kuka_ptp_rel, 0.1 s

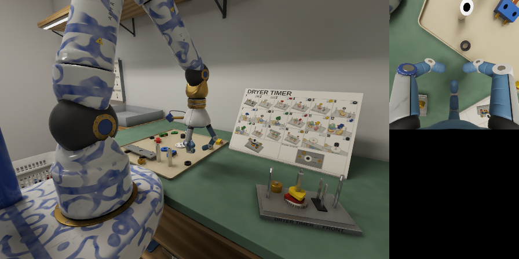R joints -9 10 -17 132 5 38 -17, 380 -41 75, 0 0 -100, 100 8 0, 36, tips 0 -26 133, 23 13 133, -22 13 133. Torso joints 523. Base. Camera -95 -360 320, 79 54 -29, 57 -82 0

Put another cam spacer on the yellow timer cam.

PTP_REL {A1 -0.19, A2 0.66, A3 1.97, A4 0.20, A5 0.16, A6 -0.90, A7 -5.05}
GRIP(35.4)
